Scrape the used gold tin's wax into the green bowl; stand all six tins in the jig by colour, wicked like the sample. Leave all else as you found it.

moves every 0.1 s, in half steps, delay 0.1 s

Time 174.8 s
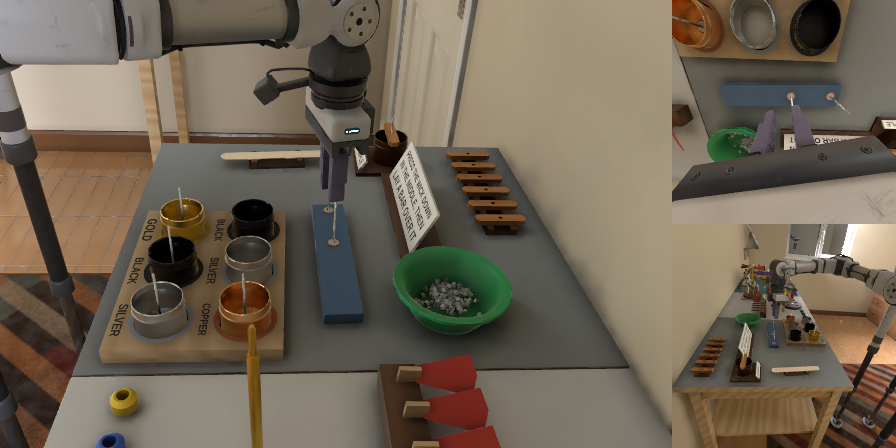C535 R508601422500600500468500595022e427538383

hold
R500500500
hold
hold
R500516500
R499532501
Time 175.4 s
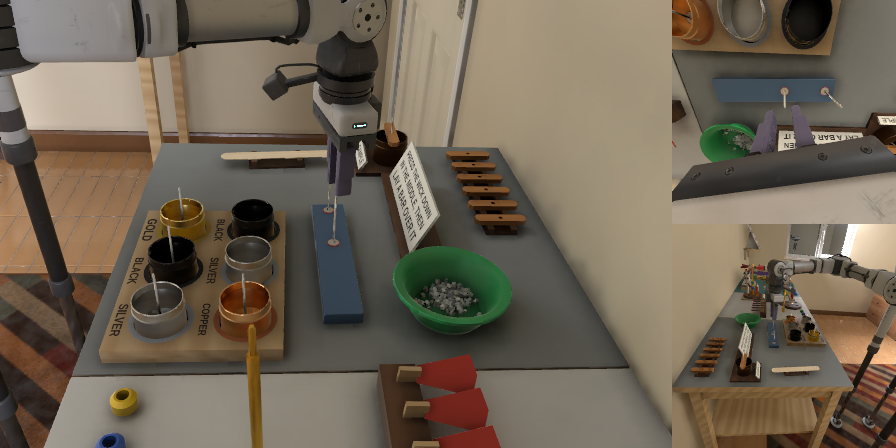C535 R509601424500600500468500595022e429538384

R499542501
R499542501
R499534501
R497524500
R497512500
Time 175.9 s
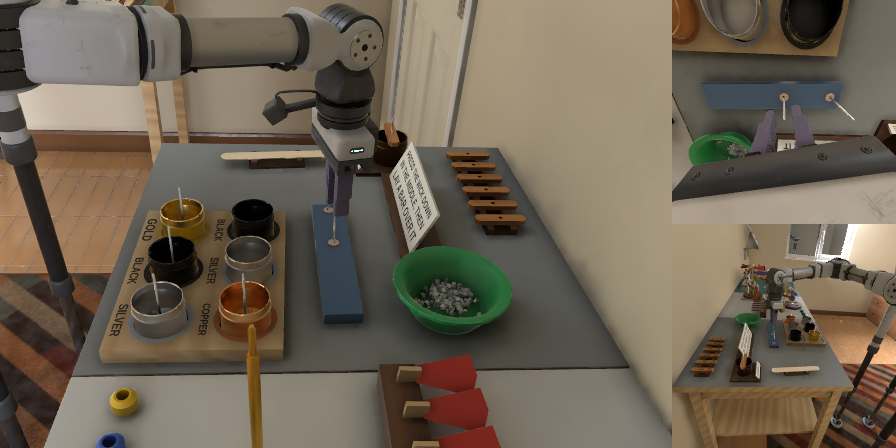C535 R509610425500600500468500595022e429542384

hold
hold
R501500501500500500478
hold
R500500500
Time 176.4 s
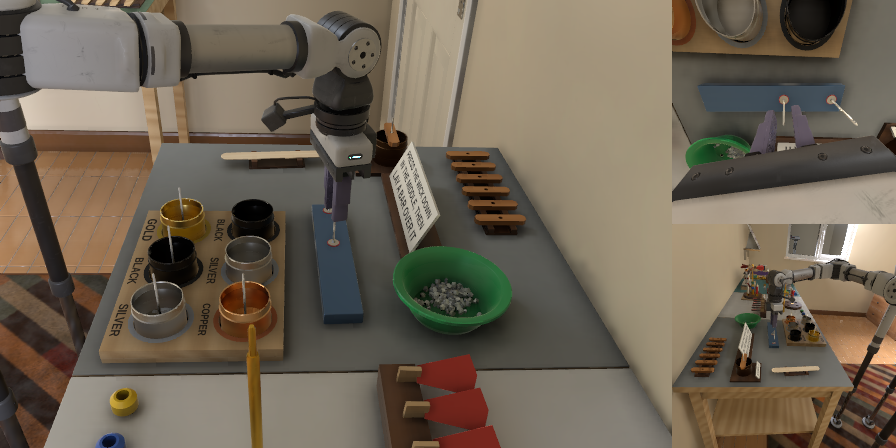C535 R509611425500600500468500595021e429543384

hold
hold
R500500500
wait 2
R490482501
R479462503
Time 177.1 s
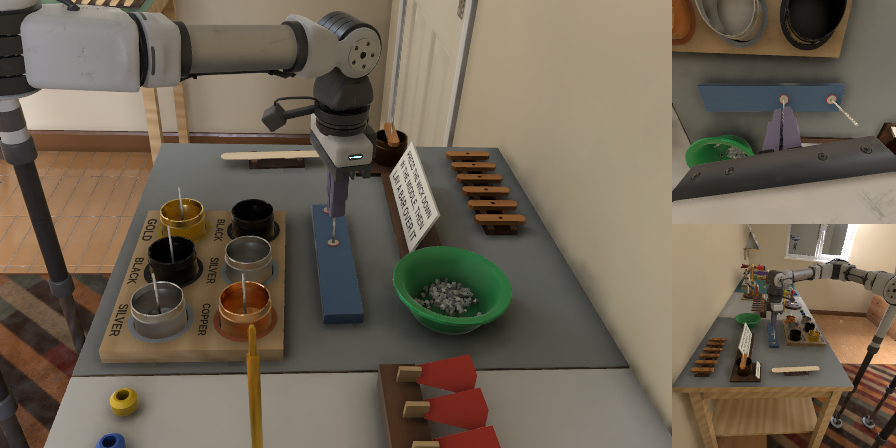C535 R509611425500600500468500595001e429543384

R453450508
R430454510
R413462512
R412472514
R417486514
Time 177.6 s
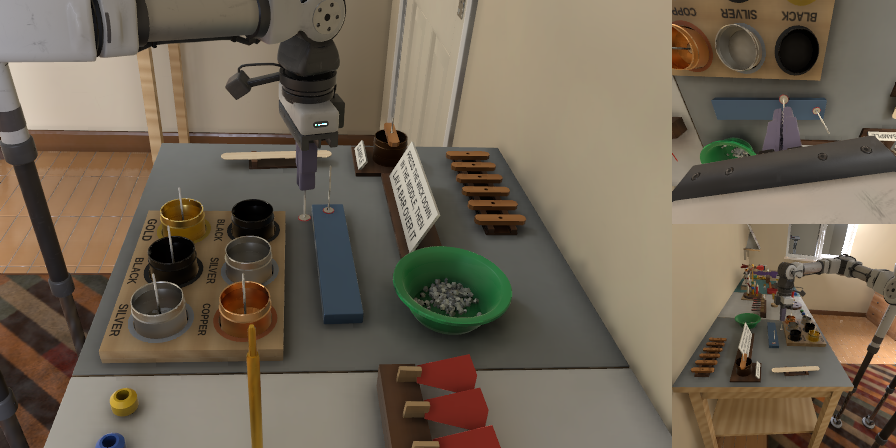C535 R496601427500600499468501595001e419536380

R432496512
R450502508
R467502506
R481502504e485510495
Re496510498
